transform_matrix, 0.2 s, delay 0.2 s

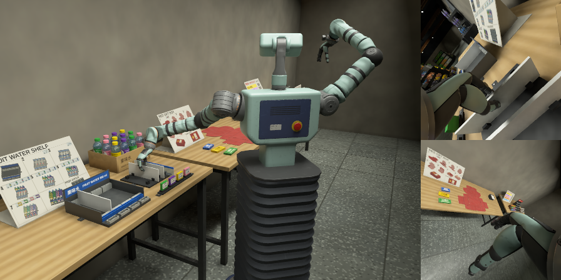R 382 -410 612, 0 0 -100, 100 0 0, 81, tips 13 -10 103, 18 89 104, 3 90 105. L 340 611 53, 0 -1 -100, 77 -64 0, 0, tips 13 -31 104, 17 -42 105, 3 -43 105. Base. Camera -1418 581 759, 94 -18 -30, -19 -98 0
right matrix: -0.001 1.000 0.002 0.382 1.000 0.001 0.002 -0.410 0.002 0.002 -1.000 0.612; gripper: 0.081; thumb: 0.013 -0.010 0.103; index: 0.018 0.089 0.104; middle: 0.003 0.090 0.105
left matrix: 0.642 0.767 -0.003 0.340 0.767 -0.642 -0.006 0.611 -0.006 0.001 -1.000 0.053; gripper: 0.000; thumb: 0.013 -0.031 0.104; index: 0.017 -0.042 0.105; middle: 0.003 -0.043 0.105
base: 0.000 0.000 0.000

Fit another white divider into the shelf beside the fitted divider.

right matrix: -0.001 1.000 0.002 0.382 1.000 0.001 0.003 -0.410 0.003 0.002 -1.000 0.612
left matrix: 0.641 0.767 -0.003 0.324 0.767 -0.641 -0.005 0.615 -0.006 0.001 -1.000 0.093; thumb: 0.014 -0.043 0.100; index: 0.017 -0.034 0.101; middle: 0.004 -0.038 0.103
